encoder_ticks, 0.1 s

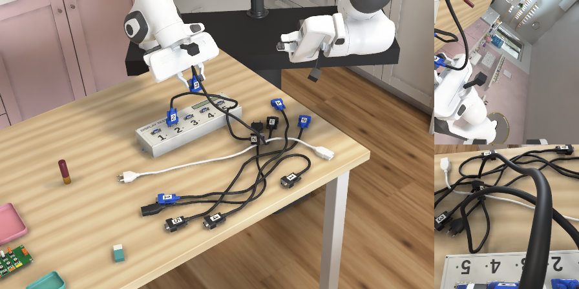R joints -48 30 53 131 -59 -4 22, 650 -199 959, 53 41 -74, 55 -83 -7, 30. L joints -40 49 69 105 77 44 -8, 701 42 1092, 17 -98 7, 58 16 80, 32. Camera 2045 -57 1852, -78 -5 -63, -2 100 -6
1505,2387,2653,3534,1381,1999,2300,30,1593,2605,2828,3238,2925,2545,1961,32

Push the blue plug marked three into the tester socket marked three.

1720,2356,2395,3530,1386,1861,2299,0,1586,2605,2834,3244,2952,2543,2032,32
